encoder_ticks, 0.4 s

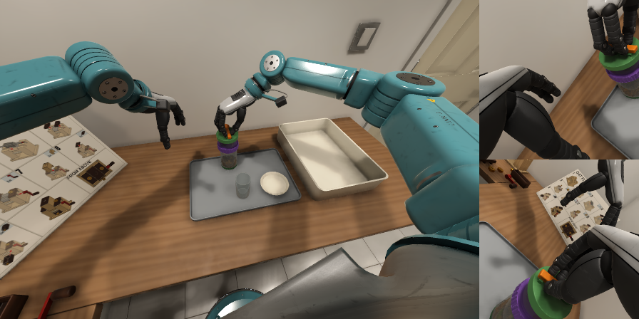R joints 98 47 -89 80 128 -60 -59, 557 -176 1004, 4 18 -98, 15 97 19, 8, tips 15 35 124, 21 57 126, 4 58 126. L joints 107 17 -90 86 73 -64 44, 574 -16 1040, -1 -2 -100, -86 51 0, 91, tips 15 6 124, 21 -100 125, 4 -99 125. Torso joints 279. Base. Head -24 47. Camera 152 -33 1333, 62 -28 -73, -41 -91 0
3158,2585,1039,2960,3506,1361,1381,8,15,35,124,21,57,126,4,58,126,3260,2245,1021,3028,2884,1325,2549,91,15,6,124,21,-100,125,4,-99,125,279,0,0,2048,1772,2586

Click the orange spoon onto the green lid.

3157,2585,1039,2959,3506,1360,1381,10,15,34,124,21,59,126,4,59,126,3260,2245,1021,3028,2884,1325,2549,90,15,6,124,21,-100,125,4,-99,125,279,0,0,2048,1772,2586
